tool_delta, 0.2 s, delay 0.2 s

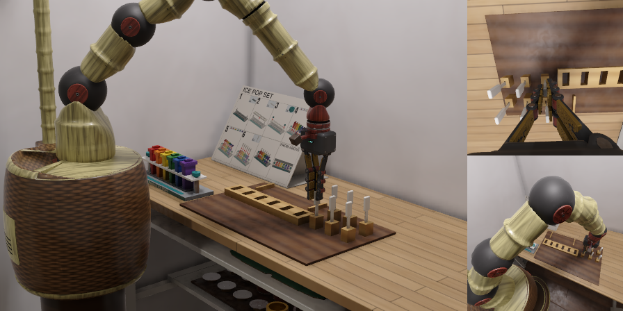R 229 657 1912, 1 100 0, -62 0 79, 7. Base. Camera 767, 0 28 96, 100 0 0

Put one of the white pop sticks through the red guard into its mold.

R500501469500500500493 B500500500
